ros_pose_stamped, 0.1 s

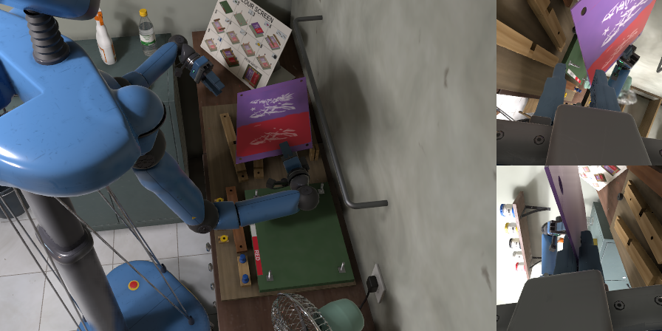R 572 -248 208, 51 86 -7, 23 -21 -95, 6. L 621 121 193, 4 -91 -41, 2 -41 91, 30. Base. Camera -343 -992 1547, 45 45 -77, 71 -71 0
right_pose: {position: {x: 0.5722, y: -0.2475, z: 0.2079}, orientation: {x: -0.725, y: 0.085, z: -0.279, w: 0.624}}
right_gripper: {position: 0.0060}
left_pose: {position: {x: 0.6205, y: 0.1210, z: 0.1929}, orientation: {x: 0.839, y: 0.019, z: 0.012, w: 0.544}}
left_gripper: {position: 0.0300}
base: {forward: 0.0000, left: 0.0000, turn_left: 0.000}

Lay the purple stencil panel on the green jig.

right_pose: {position: {x: 0.5468, y: -0.2478, z: 0.1929}, orientation: {x: -0.696, y: 0.159, z: -0.229, w: 0.662}}
right_gripper: {position: 0.0002}
left_pose: {position: {x: 0.6055, y: 0.1013, z: 0.1813}, orientation: {x: 0.752, y: 0.025, z: 0.018, w: 0.658}}
base: {forward: 0.0000, left: -0.0001, turn_left: 0.000}
